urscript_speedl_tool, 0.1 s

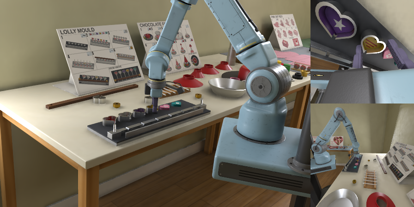R 33 485 1284, 0 100 0, -5 0 100, 54. Base. Camera 1303, 2 34 94, 100 -7 0

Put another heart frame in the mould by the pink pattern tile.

speedl(in_tool([0.010, 0.005, -0.089, 0.00, 0.00, 0.00]), a=5)
rq_move(64)
set_base([0.000, 0.000, 0.00])
